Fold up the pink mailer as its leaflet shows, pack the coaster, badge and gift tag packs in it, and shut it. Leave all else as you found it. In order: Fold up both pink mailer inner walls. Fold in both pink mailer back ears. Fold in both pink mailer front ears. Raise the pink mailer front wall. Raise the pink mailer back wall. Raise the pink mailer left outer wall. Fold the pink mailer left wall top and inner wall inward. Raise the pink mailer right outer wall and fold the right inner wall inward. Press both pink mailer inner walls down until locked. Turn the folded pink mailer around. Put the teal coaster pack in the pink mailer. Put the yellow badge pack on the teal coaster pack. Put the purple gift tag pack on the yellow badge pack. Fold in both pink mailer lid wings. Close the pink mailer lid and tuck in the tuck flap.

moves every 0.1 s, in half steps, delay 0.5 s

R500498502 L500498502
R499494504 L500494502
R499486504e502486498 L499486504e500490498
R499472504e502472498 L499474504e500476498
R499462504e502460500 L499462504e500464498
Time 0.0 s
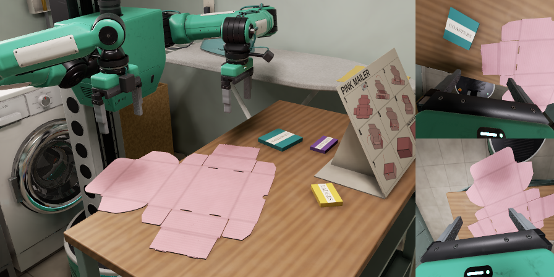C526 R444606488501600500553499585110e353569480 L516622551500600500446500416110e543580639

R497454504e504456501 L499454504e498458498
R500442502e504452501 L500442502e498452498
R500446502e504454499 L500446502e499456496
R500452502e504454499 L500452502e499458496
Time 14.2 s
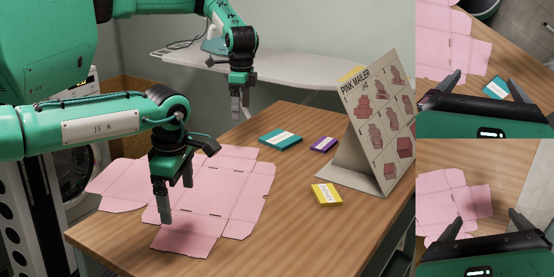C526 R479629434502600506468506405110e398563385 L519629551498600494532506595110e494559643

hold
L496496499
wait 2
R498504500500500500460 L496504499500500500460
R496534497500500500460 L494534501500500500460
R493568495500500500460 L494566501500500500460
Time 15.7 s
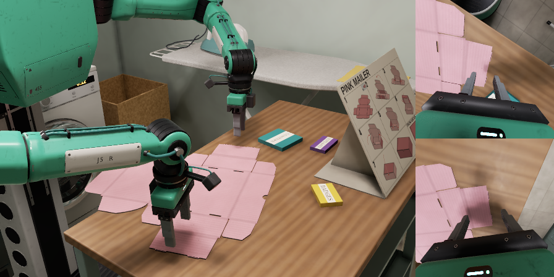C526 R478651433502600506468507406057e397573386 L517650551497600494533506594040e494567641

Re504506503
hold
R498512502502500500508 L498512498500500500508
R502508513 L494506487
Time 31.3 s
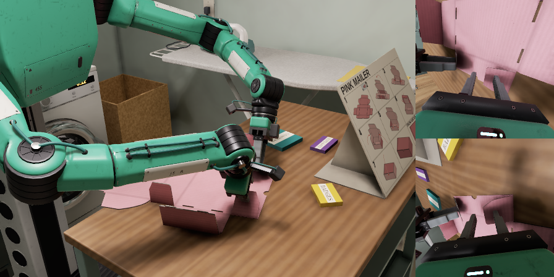C526 R518652475518582555474558423040e422593413 L525650500481582445526558577040e500586615

R477456438476500508500 L515454558524500492500
R483480431476500509500 L514470552526500491500
R490502435475500513500 L505484538530500492500
R498514459480496520500 L478498528530500492500e513474484
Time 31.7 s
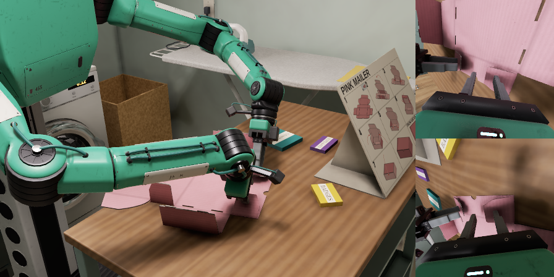C526 R517648474517584551473554420040e422590411 L526647502483585449527553580040e502582616

R502514480485494526500 L448504524528500491500
R505514497488494528500 L423512517524500491500
R504514501490494529500 L413520505522500490500
R506518503490494529500 L414530489521500488500
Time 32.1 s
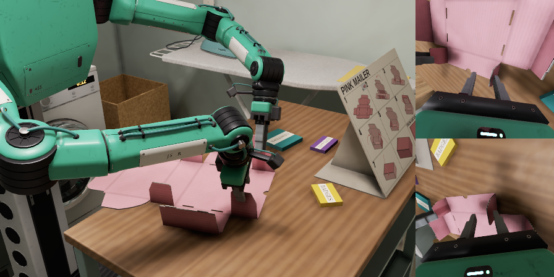C526 R514644461511593535470536412040e423582407 L529640512489593466530536589040e504575618

R506516501491494527500 L421538476517500487500
R502510500493496517500 L422542470517500487500
L427540476514500489500
L450524484510500492500
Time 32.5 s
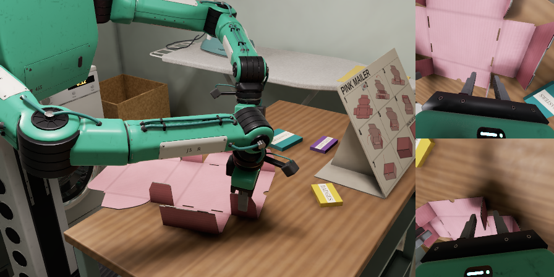C526 R515647459490596527468522408040e433579417 L515643516496599484532516593040e505573616

hold
R498498502500500500500
L500498500
hold
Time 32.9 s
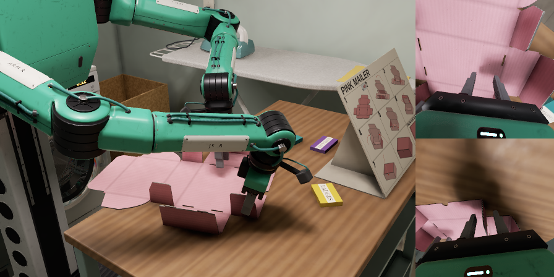C526 R516650459476595522468514406040e440578427 L499652511505600496532502595040e506578604

hold
hold
R494496499
R494496499
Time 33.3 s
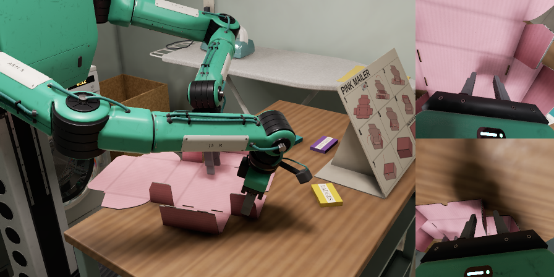C526 R516650459476595522468514406040e440578427 L497653511507600498532500595040e506579602

hold
hold
R495496503498500500460 L498512500500500500526
R495496505 L498524502
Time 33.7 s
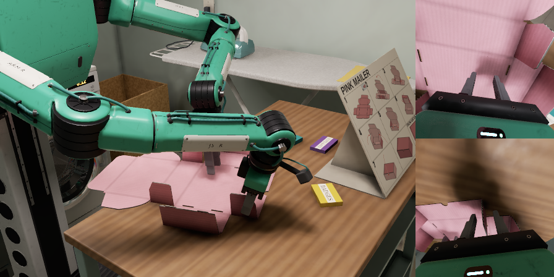C526 R516650459476595522468514406040e440578427 L497653510507600498532500595040e506579602

R495498503 L496524501
L498518500e500506492
Re507494507 L498520500e502506492
L498524500
